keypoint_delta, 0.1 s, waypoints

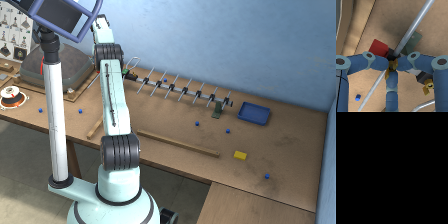R -313 1104 1517, -1 100 0, 93 1 -38, 9, tips 0 -14 132, 11 6 132, -10 6 132. Base. Camera 1915, 0 68 74, 100 0 0

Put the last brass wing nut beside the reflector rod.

R500501500493501503507501497t500494500i504502500m496502500 B500500500
